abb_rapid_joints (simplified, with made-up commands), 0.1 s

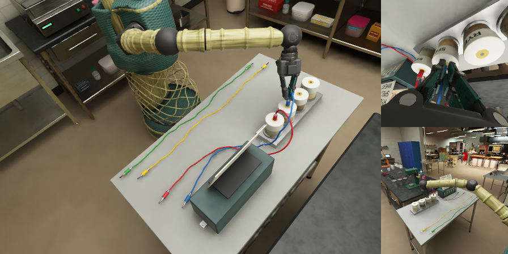R joints 116 22 57 59 92 86 -89, 1009 -284 165, 24 -44 -87, 87 50 -1, 8. Torso joints 479. Camera 1136 -1063 968, -41 45 -79, 85 51 -15
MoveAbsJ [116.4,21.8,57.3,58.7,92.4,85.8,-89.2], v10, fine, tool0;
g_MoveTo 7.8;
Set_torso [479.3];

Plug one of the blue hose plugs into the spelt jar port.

MoveAbsJ [113.7,22.0,58.6,56.3,95.8,86.4,-91.8], v200, fine, tool0;
g_MoveTo 0.3;
Set_torso [477.3];
